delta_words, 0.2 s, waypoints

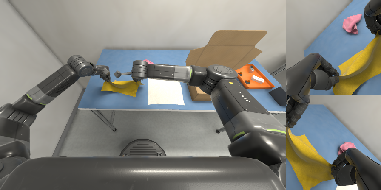R -45 479 417, -1 100 1, -16 -1 99, 0, tips 16 56 116, 17 64 126, 3 56 125, -12 53 122, -28 55 109. L -231 469 430, 0 100 1, -22 1 -98, 0, tips 17 -41 125, 22 -52 126, 4 -45 125, -13 -47 122, -27 -49 109. Base. Head 0 54. Camera 1372, 0 84 55, 100 0 0

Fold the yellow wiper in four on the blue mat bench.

R up 42 tipnear 1t504517490i503475490m502490495r500501500l500501500 L left 1 up 36 near 1 tipnear 1 open 1t505458474i497526487m502510494r500500500l500500500 B500501500 E500499
